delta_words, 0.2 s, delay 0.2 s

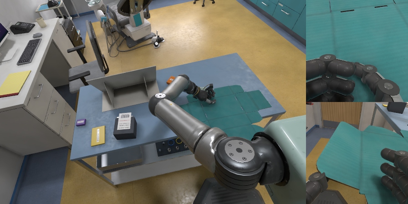R 456 867 322, -95 26 -15, -21 -21 95, 70, tips 0 -45 145, 23 42 146, 0 42 146, -23 44 147. L 280 875 659, 76 64 -4, -10 6 -99, 0, tips 0 0 145, 23 -11 108, 0 -11 108, -23 -11 108. Base. Camera 893, -10 78 61, 99 13 0

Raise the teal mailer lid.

R right 1 up 9 away 19 tipnear 15 cw 6 tipright 8 close 1t500501500i500500500m500500500r500499500 L down 12 tipnear 1 tipleft 1t500504502i500500500m500500500r500500500 B500500500
